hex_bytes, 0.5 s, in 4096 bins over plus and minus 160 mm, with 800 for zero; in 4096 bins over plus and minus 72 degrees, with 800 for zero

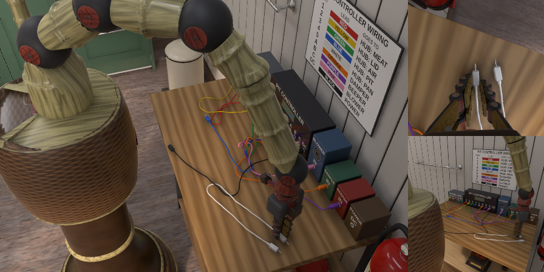R 191 1062 658, 0 100 0, -78 0 -62, 12. Base. Camera 1088, -2 71 70, 100 3 0

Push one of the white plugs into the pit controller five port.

7A77BD60E7FF7FE7C7FFF800800800
